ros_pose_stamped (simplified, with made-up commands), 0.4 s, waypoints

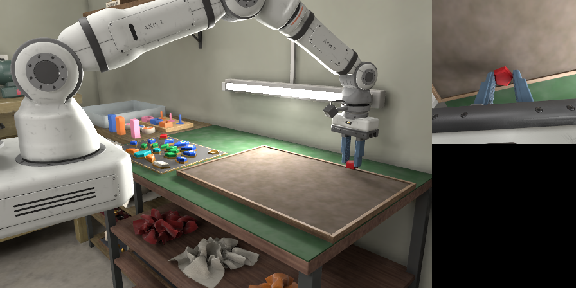R 742 -175 47, 0 0 -100, 3 100 0, 28. Base. Camera -53 -733 355, 53 81 -27, 83 -55 -3
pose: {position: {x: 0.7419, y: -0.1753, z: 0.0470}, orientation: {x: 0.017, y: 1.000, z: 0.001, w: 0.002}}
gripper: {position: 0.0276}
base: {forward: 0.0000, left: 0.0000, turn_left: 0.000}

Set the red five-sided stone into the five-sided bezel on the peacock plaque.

pose: {position: {x: 0.6768, y: -0.0278, z: 0.0681}, orientation: {x: 0.039, y: 0.999, z: 0.001, w: -0.001}}
gripper: {position: 0.0179}
base: {forward: 0.0001, left: 0.0000, turn_left: 0.000}
